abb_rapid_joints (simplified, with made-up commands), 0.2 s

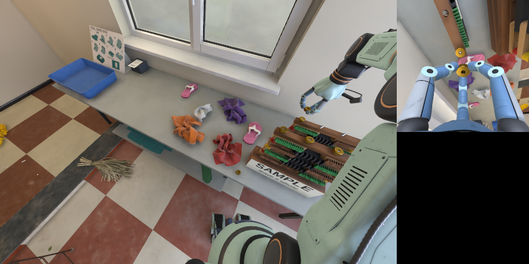R joints 22 30 73 5 69 -134, 533 -211 316, 1 2 -100, -34 94 1, 22, tips 0 -18 147, 16 10 147, -17 10 147. Torso joints 277. Base. Camera 42 220 774, 54 8 -84, 14 -99 0
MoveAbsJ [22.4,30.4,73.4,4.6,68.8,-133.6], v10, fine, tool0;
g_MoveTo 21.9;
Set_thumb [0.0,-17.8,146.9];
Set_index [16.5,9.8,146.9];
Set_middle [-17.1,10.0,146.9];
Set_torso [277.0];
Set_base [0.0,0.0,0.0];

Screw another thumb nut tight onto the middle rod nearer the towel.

g_MoveTo 7.0;
Set_thumb [0.0,-7.2,142.5];
Set_index [3.5,1.9,140.6];
Set_middle [-3.8,2.4,140.5];
Set_base [-30.4,-30.2,0.0];
